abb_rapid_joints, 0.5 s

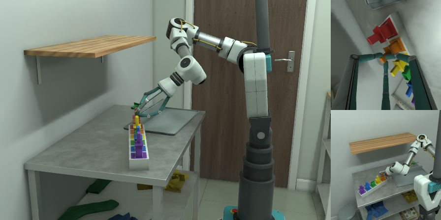R joints 118 5 -113 132 47 -80 2, 516 182 124, 70 22 -68, -58 74 -35, 13, tips 0 -17 199, 5 1 194, -14 8 199. Torso joints 259. Base. Camera 93 1641 567, 20 -94 -27, -98 -21 1
MoveAbsJ [118.1,4.8,-112.8,131.9,46.9,-80.3,2.0], vmax, fine, tool0;
g_MoveTo 13.1;
Set_thumb [0.0,-17.4,199.1];
Set_index [4.7,0.9,194.1];
Set_middle [-14.3,8.4,198.9];
Set_torso [258.7];
Set_base [0.0,0.0,0.0];

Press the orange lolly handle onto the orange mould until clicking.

MoveAbsJ [116.0,4.1,-115.0,131.4,44.0,-80.4,3.3], vmax, fine, tool0;
g_MoveTo 0.5;
Set_thumb [-1.0,-7.2,196.1];
Set_index [2.8,0.9,194.0];
Set_middle [-2.5,-5.0,192.8];
Set_base [-0.1,-0.2,0.0];
